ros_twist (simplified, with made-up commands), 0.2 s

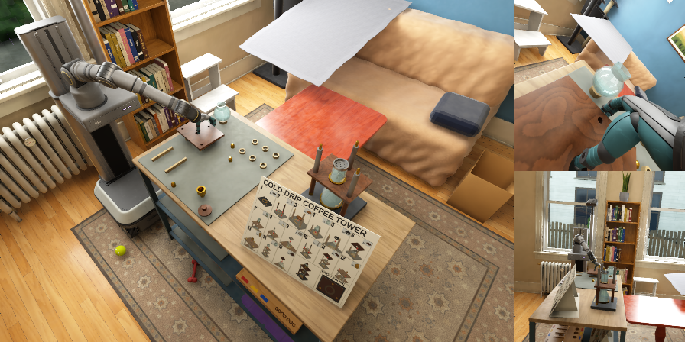R 527 330 62, 0 0 -100, 4 100 0, 73, tips 12 -2 104, 18 83 105, 4 84 105. Base. Camera 1528 -315 1063, -46 47 -75, 72 70 -1

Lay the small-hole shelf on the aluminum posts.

twist: {linear: {x: -0.002, y: -0.011, z: 0.062}, angular: {x: 0.00, y: 0.00, z: -0.71}}
gripper: {position: 0.058}
thumb: {thumb_x: 0.000, thumb_y: 0.000, thumb_z: 0.000}
index: {index_x: 0.000, index_y: 0.000, index_z: 0.000}
middle: {middle_x: 0.000, middle_y: 0.000, middle_z: 0.000}
cmd_vel: {linear: {x: 0.000, y: 0.000}, angular: {z: 0.00}}
